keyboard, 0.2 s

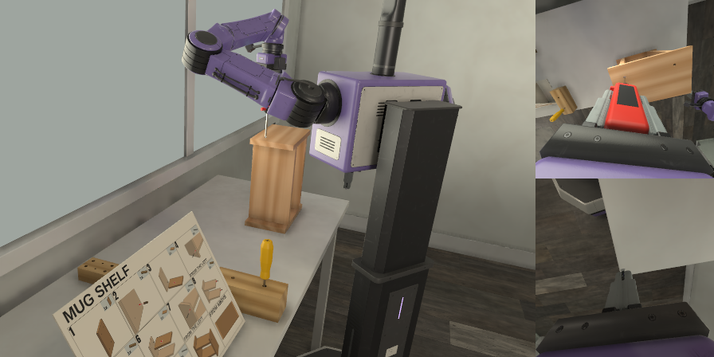R 376 620 1703, 0 100 1, -94 -1 34, 3. L 21 224 1451, -1 100 1, 69 0 73, 46. Base. Camera 1458, 3 34 94, 100 -7 0

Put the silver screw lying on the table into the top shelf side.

R> z2 L> x10
